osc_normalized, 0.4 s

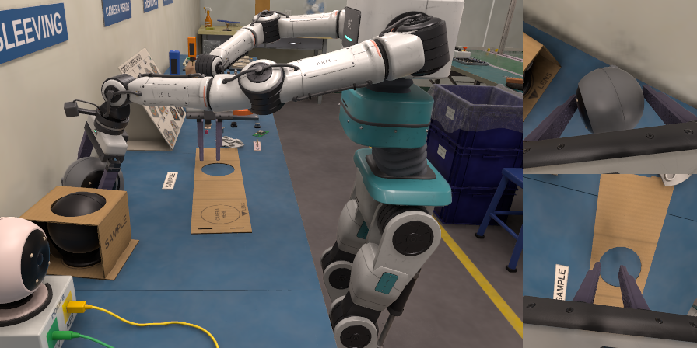R 497 -83 44, 0 0 -100, -99 -15 0, 36. L 745 191 62, 40 -8 -91, 56 -77 31, 128. Base. Camera 341 1104 517, 0 -91 -40, -100 -2 4

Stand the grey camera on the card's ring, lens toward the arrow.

[0.000, 0.000, 0.000, 0.000, 0.000, 0.000, 0.44, 0.000, 0.000, 0.000, 0.000, 0.000, 0.000, -0.67, 0.000, 0.000, 0.000]
